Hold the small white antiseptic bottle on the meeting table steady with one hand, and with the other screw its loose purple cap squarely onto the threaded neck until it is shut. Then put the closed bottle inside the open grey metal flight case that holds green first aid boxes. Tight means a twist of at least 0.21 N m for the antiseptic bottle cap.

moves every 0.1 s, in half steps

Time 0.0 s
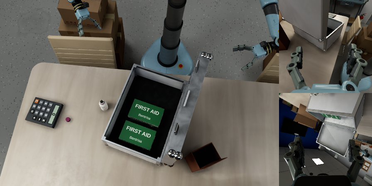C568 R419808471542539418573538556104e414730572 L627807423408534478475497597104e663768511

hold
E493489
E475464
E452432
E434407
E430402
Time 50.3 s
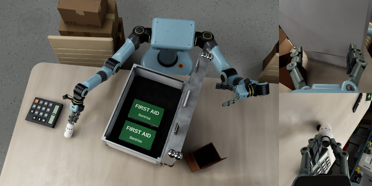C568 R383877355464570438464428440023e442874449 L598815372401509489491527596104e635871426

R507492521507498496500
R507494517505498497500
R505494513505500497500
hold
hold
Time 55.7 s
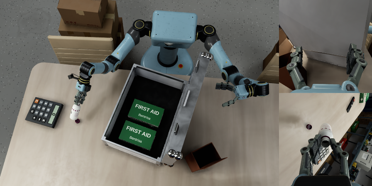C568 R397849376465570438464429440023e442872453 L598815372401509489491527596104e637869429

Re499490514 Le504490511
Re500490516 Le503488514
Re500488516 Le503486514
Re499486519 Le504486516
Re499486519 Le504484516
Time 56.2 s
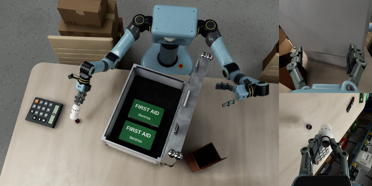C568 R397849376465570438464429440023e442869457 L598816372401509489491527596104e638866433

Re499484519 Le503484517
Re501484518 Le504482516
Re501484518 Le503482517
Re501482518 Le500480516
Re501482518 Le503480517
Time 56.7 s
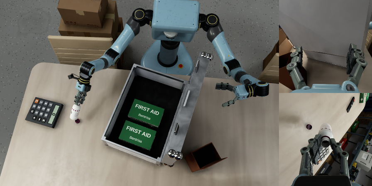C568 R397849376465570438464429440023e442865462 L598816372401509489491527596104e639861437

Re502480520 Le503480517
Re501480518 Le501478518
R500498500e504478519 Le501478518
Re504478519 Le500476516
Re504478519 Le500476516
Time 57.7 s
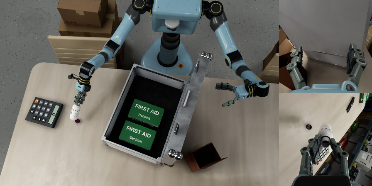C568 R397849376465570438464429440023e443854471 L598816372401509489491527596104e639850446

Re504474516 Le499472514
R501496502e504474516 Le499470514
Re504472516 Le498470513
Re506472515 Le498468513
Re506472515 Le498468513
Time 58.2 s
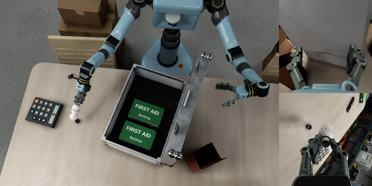C568 R397849376465570438464429440023e444847476 L598816372401509489491527596104e639842450

Re505470513 L500498500e498468513
Re505470513 Le497466511
R501496502e505470513 Le497466511
Re505470513 Le497466511
Re506468510 Le497466511
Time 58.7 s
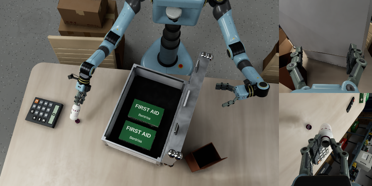C568 R397849376465570438464429440023e446839479 L598816372401509489491527596104e638834453

Re506468510 Le497464511
R499496503e505470509 Le498468508
Re504474507 Le498472508
Re504478507 Le498476505
Re505478504 Le498474505
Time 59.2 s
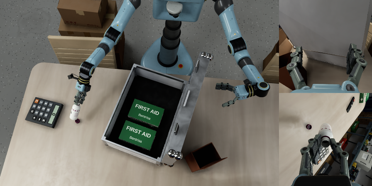C568 R397849376465570438464429440023e447832481 L598816372401509489491527596104e638826455

Re505480504 Le497476504
Re504482503 Le497478504
R501496502e504484503 Le499482503
Re504484503 Le499482503
L501496502
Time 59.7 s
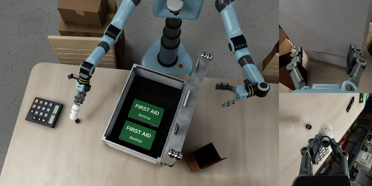C568 R397849376465570438464429440023e448828482 L598815372401509489491527596104e637821455

Re503488501 Le498486501
Re503490501 Le498488501
hold
hold
hold
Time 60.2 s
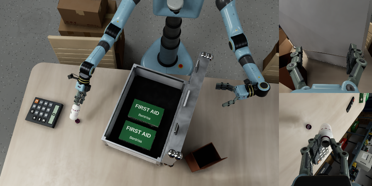C568 R397849376465570438464429440023e448826483 L598815372401509489491527596104e637819456

hold
hold
hold
hold
hold
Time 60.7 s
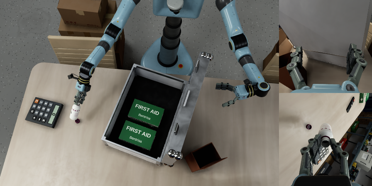C568 R397849376465570438464429440023e448826483 L598815372401509489491527596104e637819456

R496520500
R489544501
R485562502500498500500
R484562500 L498498501
R487562501502498499500
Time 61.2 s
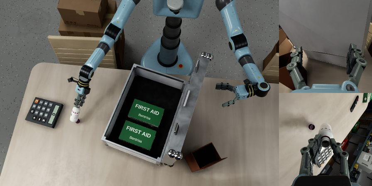C568 R394862376466570438465429439023e448826483 L598815372401509489491527596104e637819456

R489560501
R489552501
R494542501
R497532502
R501526502
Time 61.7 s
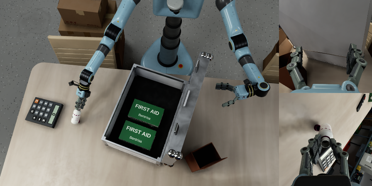C568 R392874376466571438465429439023e449824481 L598815372401509489491527596104e637819456

R501516502
R501510502
R498504501
hold
R503498505500500500500
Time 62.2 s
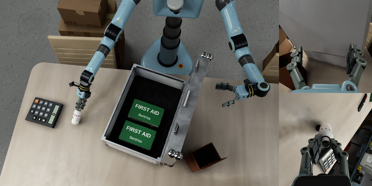C568 R392876376466571438465430439023e449823480 L598815372401509489491527596104e637819456

R508498514
R513498523502500499500
R513498527
R518498531502500499500
R520498535502500499500
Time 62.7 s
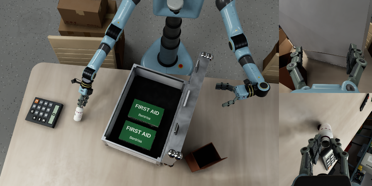C568 R396876382466572439464431438023e449833488 L598815372401509489491527596104e637819456

R524498539
R524498542503498498500
R525498544
R524496542503500498500
R523498540503500498500
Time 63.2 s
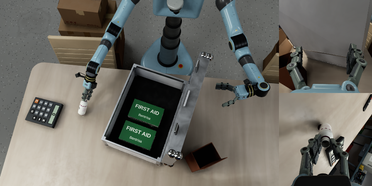C568 R401875391467574441464432436023e447843499 L598815372401509489491527596104e637819456

R521498537
R519498533503500496500
R517498530
R513498523502500499500
R510498517
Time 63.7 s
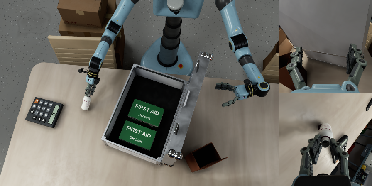C568 R406875400468575442463434435023e445848507 L598815372401509489491527596104e637819456

hold
hold
hold
R501498502500500500500
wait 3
R504498507
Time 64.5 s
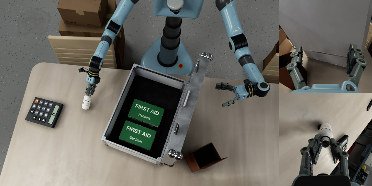C568 R406875400469576443462435434023e445848508 L598815372401509489491527596104e637819456

R508498514
R513498523502500499500
R515498531
R520498535502500499500
R522498538502500499500
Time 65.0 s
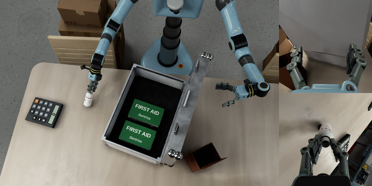C568 R409875406469576443462435434023e444850514 L598815372401509489491527596104e637819456

R524498542503500498500
R525498544
R525500545503500498500
R525500545
R525500545503500498500
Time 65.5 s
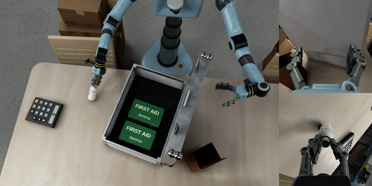C568 R415874416469578445461437433023e441853524 L598815372401509489491527596104e637819456

R524500542503498498500
R519500538
R516500532503500498500
R515500526
R511498519505500497500
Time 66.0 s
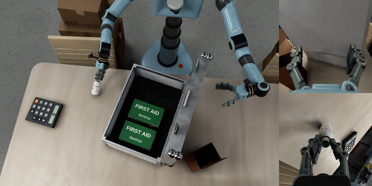C568 R421874426470579446461438432023e438852533 L598815372401509489491527596104e637819456

R504484507507500496500
R499468494510500494500
R506462474516498491500
R515468457522494490500
R526478444527492487500
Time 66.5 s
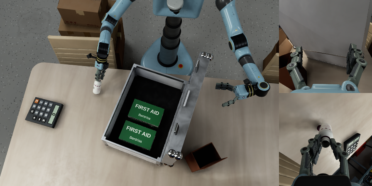C568 R422869424475585454459447426023e440850521 L598815372401509489491527596104e637819456

R530484439531492485500
R534490437531492485500
R534494437532490487500
R534500437532490487500
R532504438529492486500
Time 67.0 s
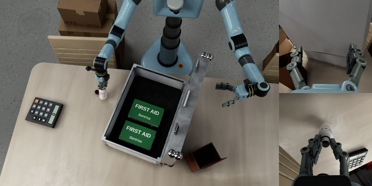C568 R430867407492598481461479410023e454839489 L598815372401509489491527596104e637819456

R529508445525492488500
R523510451524494489500
R518514462518494492500
R511522475511496496500
R505526488
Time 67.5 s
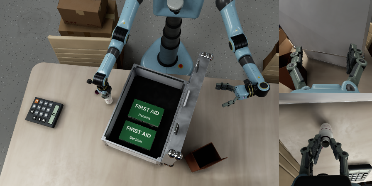C568 R436870396502600500465500406023e462816470 L598815372401509489491527596104e637819456

hold
hold
hold
hold
R498500501502500499500
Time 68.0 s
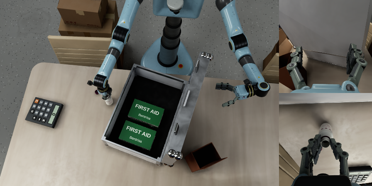C568 R436873395501600500465501406023e462815470 L598815372401509489491527596104e637819456

R498502501
R499504498502500499500e499462487
R500506500
R500502500
R501506502
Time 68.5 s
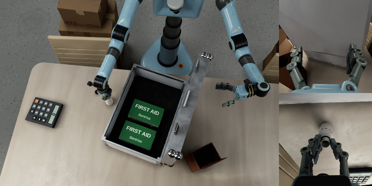C568 R436874395502600502466502406023e462810468 L598815372401509489491527596104e637818456

R500504500
R500504500
R500498500
hold
hold
